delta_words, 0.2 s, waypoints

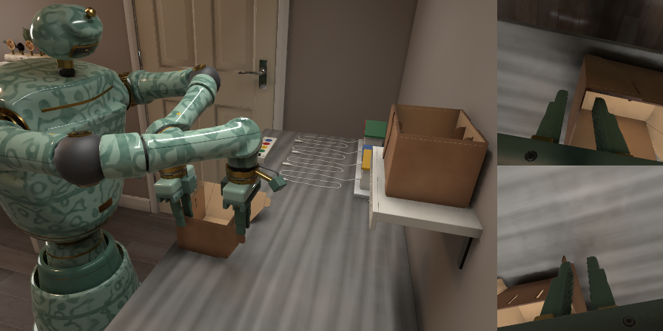R -9 470 653, 1 100 -1, -34 -1 -94, 18. L -155 503 734, 14 99 -5, 33 0 94, 30. Base. Camera 606, 0 44 90, 100 -1 0

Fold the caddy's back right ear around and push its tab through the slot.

R down 23 near 3 L right 1 down 5 near 1 tipaway 0 B500500500
